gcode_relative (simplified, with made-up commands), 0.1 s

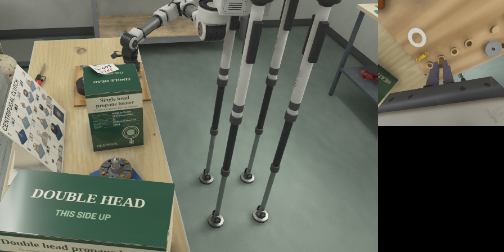R 592 -117 66, 0 0 -100, -21 -98 0, 10. Base. Camera 556 1378 1035, -14 -76 -64, -99 13 6

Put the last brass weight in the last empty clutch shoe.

G91 G1 X0.5 Y1.2 Z22.3 A0.0 B-0.1 C0.5 S0.0
